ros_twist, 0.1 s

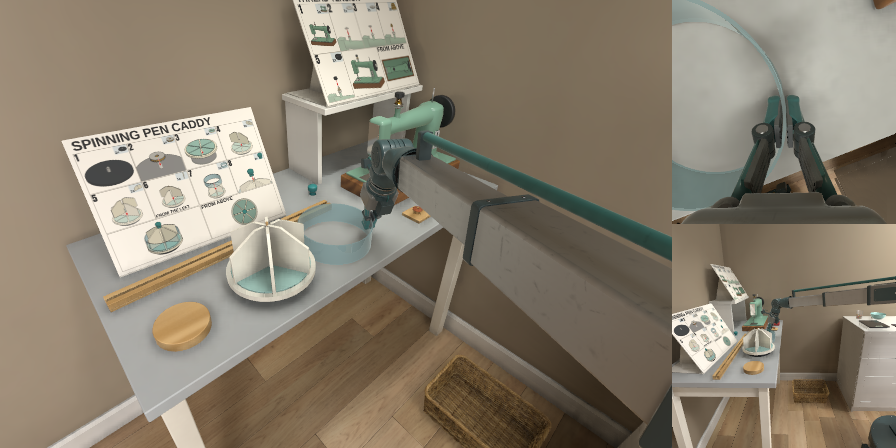R 883 -450 41, 33 -15 -93, -39 -92 1, 3. Base. Camera 402 121 541, 60 -57 -56, -68 -73 2

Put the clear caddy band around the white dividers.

twist: {linear: {x: 0.000, y: 0.000, z: 0.000}, angular: {x: 0.00, y: 0.00, z: 0.00}}
gripper: {position: 0.000}
cmd_vel: {linear: {x: 0.000, y: 0.000}, angular: {z: 0.00}}
